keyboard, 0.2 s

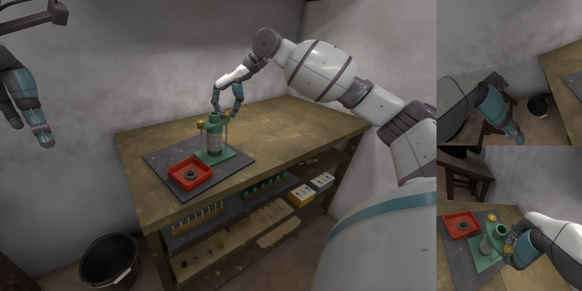R 33 264 655, 0 100 0, -96 0 27, 19, tips 21 37 153, 34 78 154, 9 77 154. L -361 166 330, 0 100 0, 79 0 -61, 119, tips 22 14 152, 30 -130 154, 6 -130 154. Camera 448, 0 53 85, 100 0 0

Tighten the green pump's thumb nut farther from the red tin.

R> e8 x15 thumb -1 -5 2 index 0 2 1 middle 0 3 2
